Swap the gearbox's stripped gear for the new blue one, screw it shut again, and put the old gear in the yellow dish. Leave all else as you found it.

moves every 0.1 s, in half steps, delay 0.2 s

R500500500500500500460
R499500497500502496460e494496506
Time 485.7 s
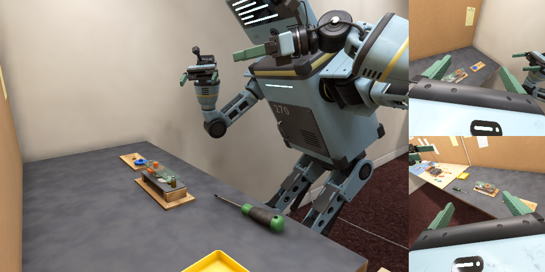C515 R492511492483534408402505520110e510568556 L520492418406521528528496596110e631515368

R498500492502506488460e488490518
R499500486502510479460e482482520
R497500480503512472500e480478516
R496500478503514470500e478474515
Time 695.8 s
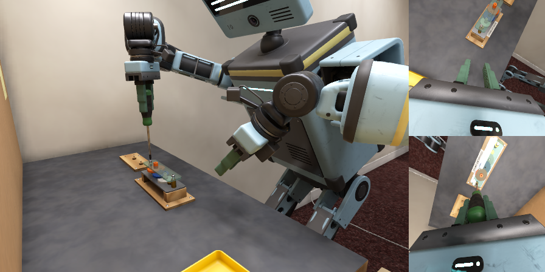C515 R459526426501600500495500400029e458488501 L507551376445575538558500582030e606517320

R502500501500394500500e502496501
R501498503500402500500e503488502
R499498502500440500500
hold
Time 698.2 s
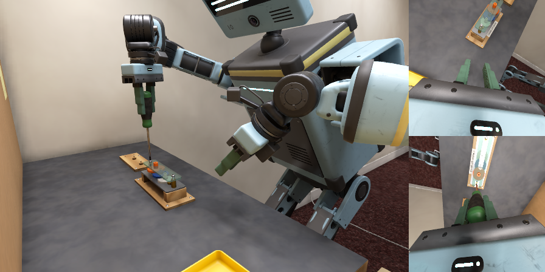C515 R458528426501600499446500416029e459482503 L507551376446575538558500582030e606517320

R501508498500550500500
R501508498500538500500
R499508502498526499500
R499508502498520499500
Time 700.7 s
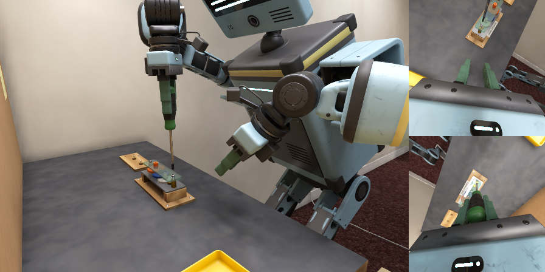C515 R479523397501600500499500400029e472482472 L507551376446575538558500582030e606517320

R499500502500416500500
R499500502500416500500
R501500503500420500500
R502500501500428500500
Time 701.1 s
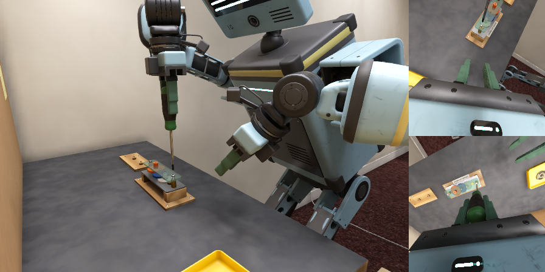C515 R479523397501600501559500419029e471485472 L507551376446575538558500582030e606517320

R498500499501452498500
R499500502500478500500
hold
R500498500500498500500
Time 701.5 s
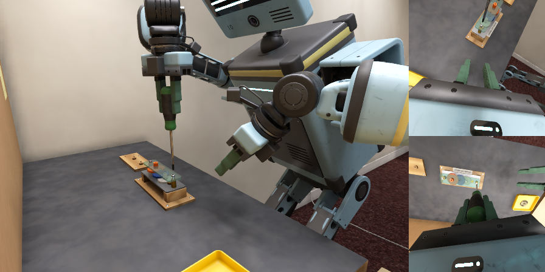C515 R479523397501600501585500447029e470487471 L507551376446575538558500582030e606517320

hold
hold
hold
R500500500
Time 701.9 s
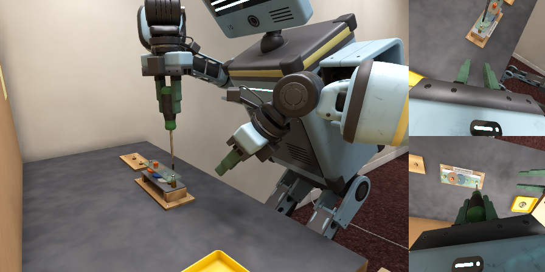C515 R479523397501600501585500448029e471487471 L507551376446575538558500582030e606517320

R498504499
R498508499
R497510501
R499510502
R500510500e500498500
R500510500
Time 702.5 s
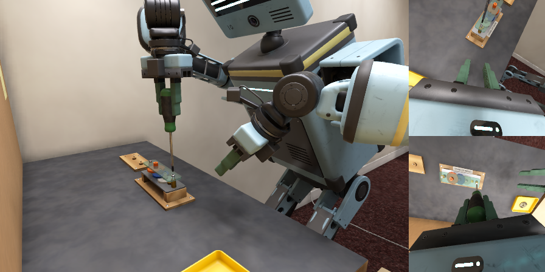C515 R479525397501600501585500448029e470487471 L507551376446575538558500582030e606517320

R500510500
R500510500
R500510500
R500500500
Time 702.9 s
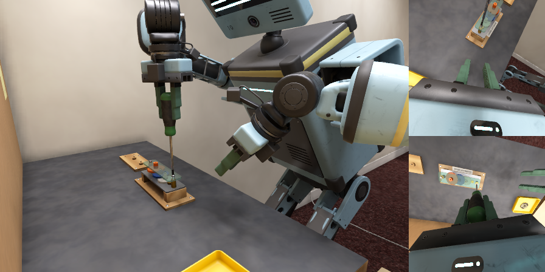C515 R479527397501600501585500448029e470488472 L507551376446575538558500582030e606518320

hold
hold
hold
hold
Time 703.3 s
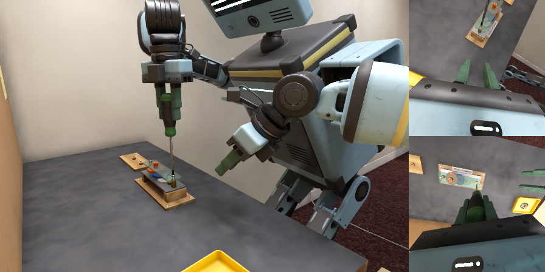C515 R479527397501600501585500448029e470488472 L507551376446575538558500582030e606518320

hold
R498504499
R500508500500508500500
R498508499500544500500
R498508499500584500500
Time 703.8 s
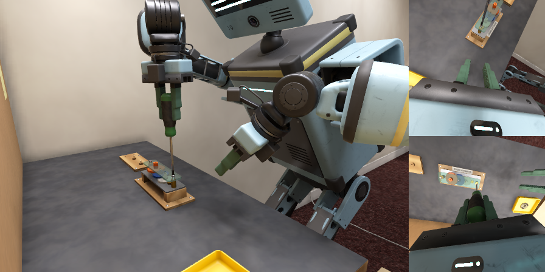C515 R479527397501600501585500447029e470488472 L507551376445575538558500582030e606517320

R498508499500602500500
R498508499500606500500
R498508499500604500500e501486506
R502508501499604502500e502480508
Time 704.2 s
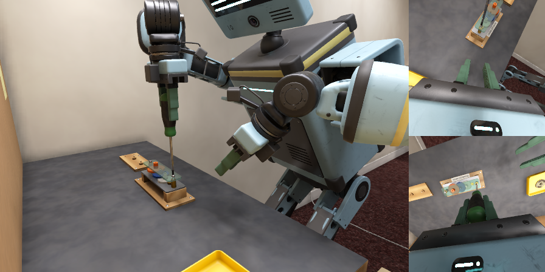C515 R479527397502600500547500412029e470487472 L507551376445575538558500582030e606517320

R502508497501606503500
R498508499500606500500
R498508499500606500500
R498508499500606500500
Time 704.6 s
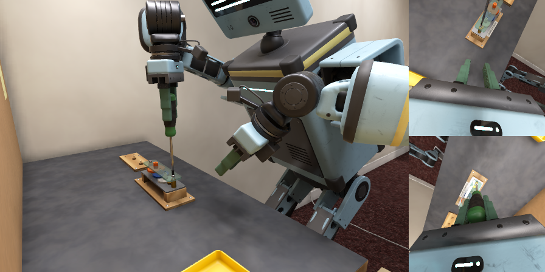C515 R479527397501600499470499405029e470483473 L507551376446575538558500582030e606517320

R498508499500606500500e508480503
R498508499500606500500e509478504
R498508499500606500500e510480499
R498508499500606500500
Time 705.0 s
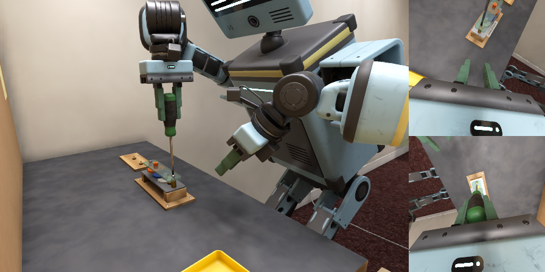C515 R478527397500600498407500464029e472478475 L507551376445575538558500582030e606518320

R500508500499604502500
R501508498501606503500
R498508499500606500500
R498508499500604500500e516478498
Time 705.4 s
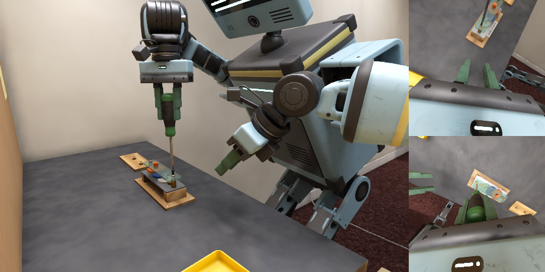C515 R478527397499600498405500532029e474475475 L507551376445575538558500582030e606518320

R498508499500606500500e519476496
R502508501499606502500e518478495
R502508501499606502500e519478496
R498508499500606500500e522478493
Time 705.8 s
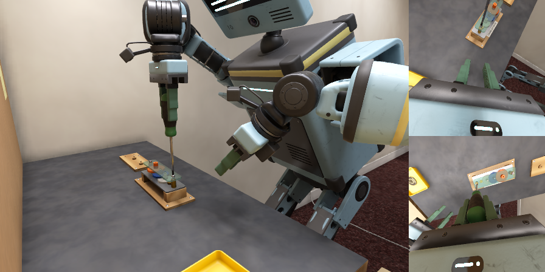C515 R478527397499600500467500594029e478469474 L507551376446575538558500582030e606518320

R498508499500604500500
R499508497502598501500
R503508499501562503500
R500508500499522502500
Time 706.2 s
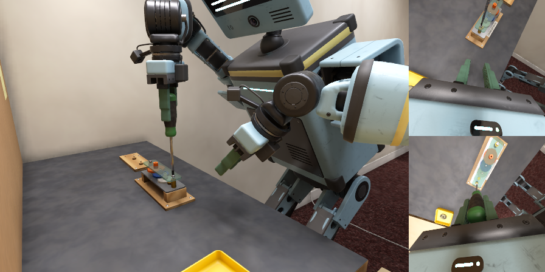C515 R478527398499600501543499590029e483464473 L507551376445575538558500582030e606517320

hold
hold
R500498500
R498490499500492500500e492508502
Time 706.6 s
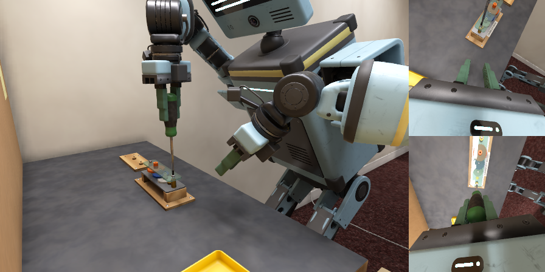C515 R478527398499600501559500581029e484464473 L507551376445575538558500582030e606517320

R498488499500456500500e481520504
R500494500500418500500
R500498500500400500500
R500500500500396500500
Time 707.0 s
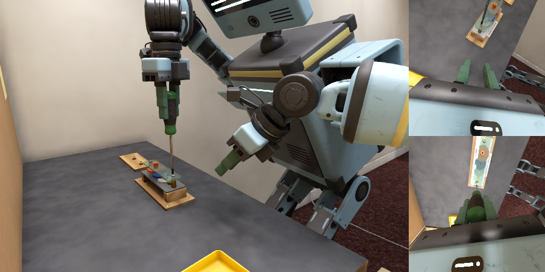C515 R478526397499600501539500592029e480467474 L507551376446575538558500582030e606518320

R498500499500396500500
R498500499500396500500
R500500500500396500500
R502500501500396500500
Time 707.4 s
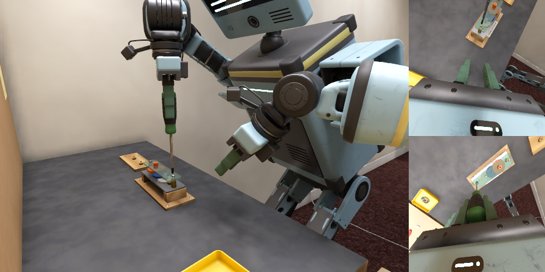C515 R478526397498600500461500592029e476472474 L507551376446575538558500582030e606518320

R501500498500396500500
R501500498500396500500e491516496
R500500500500396500500
R500500500500396500500
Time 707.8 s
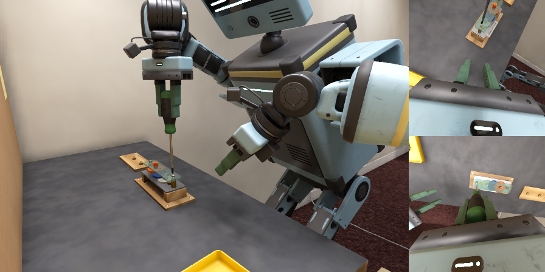C515 R478526397499600499407499537029e473477474 L507551376446575538558500582030e606517320

R503502499502396501500e498510496
R501500498500396500500
R503500499500396500500
R501500503500396500500
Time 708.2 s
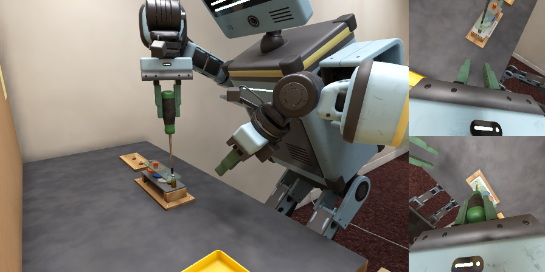C515 R478526397500600499409499459029e472480474 L507551376446575538558500582030e606518320

R500500500500396500500
R503500499502396501500e499512494
R503500499502396501500
R498500499501394498500
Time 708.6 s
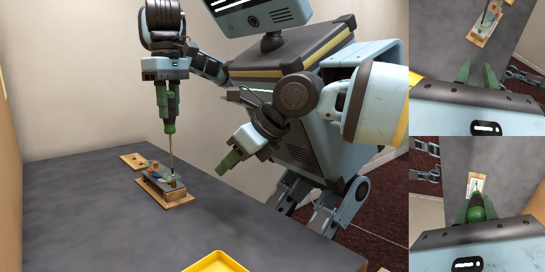C515 R478526397501600499456499410029e470483474 L507551376446575538558500582030e606518320

R498500499501396498500
R501500503500396500500
R499500502500396500500
R499498502500402500500
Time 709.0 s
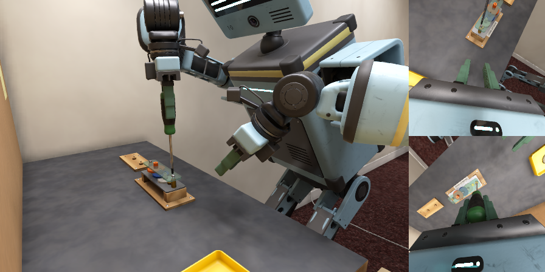C515 R479526397502600500543500410029e470487472 L507551376446575538558500582030e606517320

R500500500500440500500e501500498
R502500501500480500500
hold
R500500500
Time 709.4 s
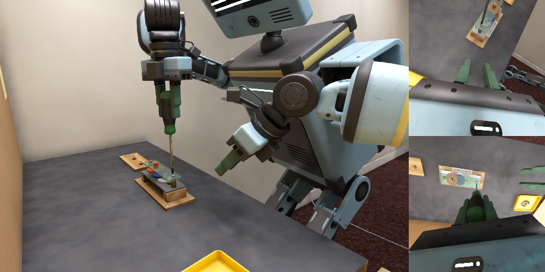C515 R478526397501600501585500447029e470488471 L507551376446575538558500582030e606518320

R500502500500500500500
R500510500
R500516500500508500500
R500512500500544500500
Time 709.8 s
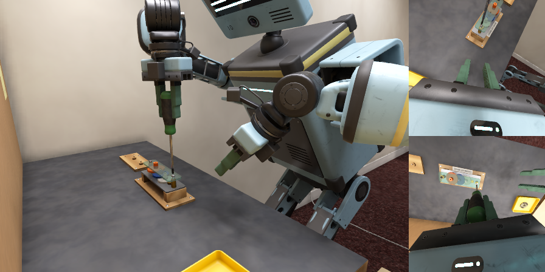C515 R479527397501600501585500447029e470488471 L507551376446575538558500582030e606518320

R500508500500584500500
R500508500500602500500
R500508500500606500500
R499508497500606500500e502488504
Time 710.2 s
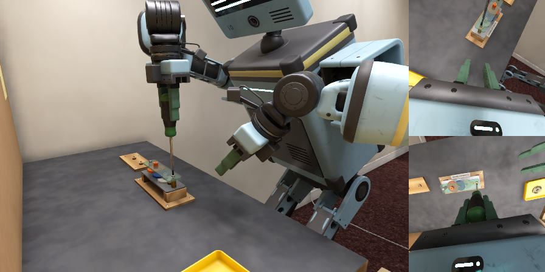C515 R479527397501600500547499412029e469487472 L507551376445575538558500582030e606518320

R499508497500606500500e504482505
R498506499500606500500
R498506499500606500500
R498506499500606500500
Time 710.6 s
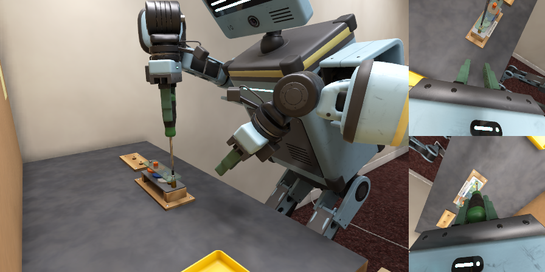C515 R479527397501600499470499405029e470484473 L507551376445574538558500582030e606517320

R498506499500604500500
R498506499500606500500e507480504
R500506500499606502500
R500506500499606502500
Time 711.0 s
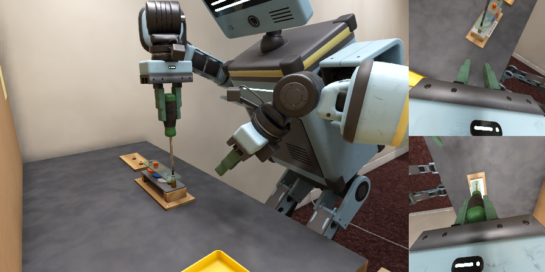C515 R478527397501600498416500446029e471482474 L507551376446575538558500582030e606517320

R498506499500606500500
R498506499500606500500
R498506499500604500500e516476498
R500506500499606502500
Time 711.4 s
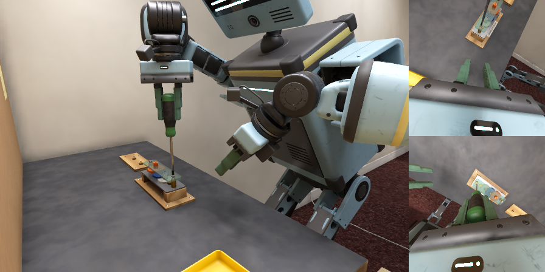C515 R478527397499600498403500523029e472477475 L507551376446575538558500582030e606517320

R501506498501606503500
R498506499500606500500
R498506499500606500500
R497506501500606500500
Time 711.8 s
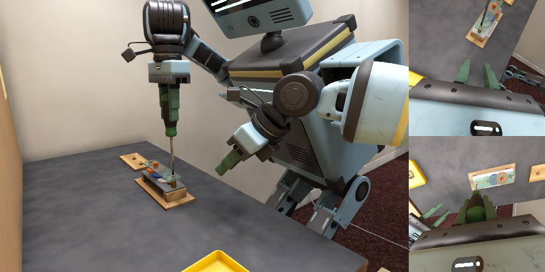C515 R478527397498600500448499586029e476472474 L507551376446575538558500582030e606518320

R502506501499606502500e522472495
R503506499501604503500
R499506497502598501500
R498506499500562500500
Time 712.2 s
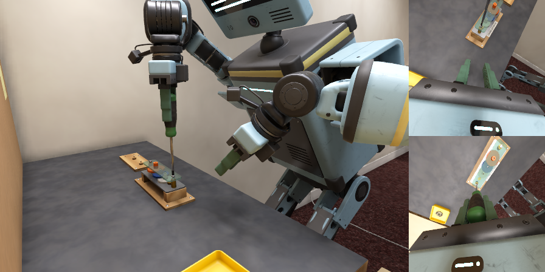C515 R478527398498600501525500597029e479468474 L507551376445575538558500582030e606518320

R502506501499522502500
hold
R500506500
R498504499
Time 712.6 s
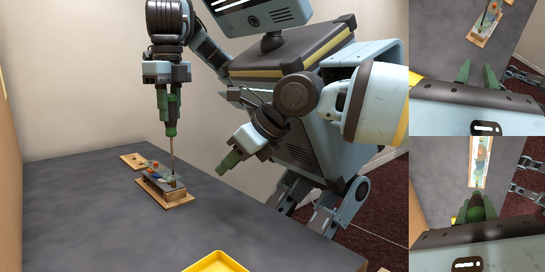C515 R479527398498600501559500581029e482465473 L507551376446575538558500582030e606517320

R500496500
R500490500500494500500e490510501
R500488500500456500500e480522501
R496496499501416498500e478526500
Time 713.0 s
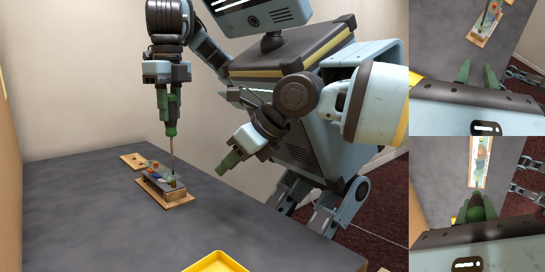C515 R479527398498600501558500581029e482465473 L507551376446575538558500582030e606517320

R495500497501400498500
R499500497500398500500
R500500500500396500500
R500498500500396500500
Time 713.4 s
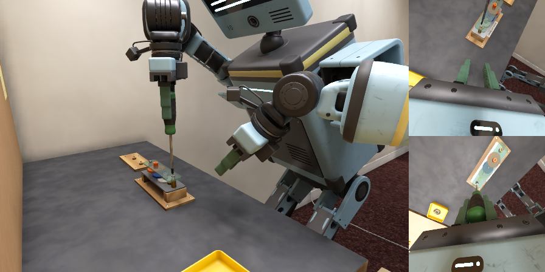C515 R478526397498600501490499600029e477471474 L507551376446575538558500582030e606518320

R500500500500396500500
R501500498500396500500
R502500501500396500500
R502500501500396500500
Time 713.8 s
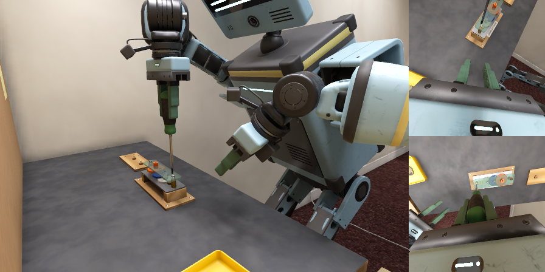C515 R478526397498600499422499563029e474476474 L507551376446575538558500582030e606518320

R500500500500396500500e494510498
R501500498500396500500
R501500498500394500500e496510499
R502502501500396500500
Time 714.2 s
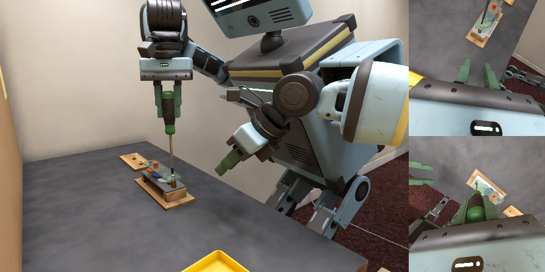C515 R478526397499600498401499488029e472479474 L507551376445575538558500582030e606517320

R499500502500396500500
R503500499502394501500
R503500499502394501500
R502500501500396500500
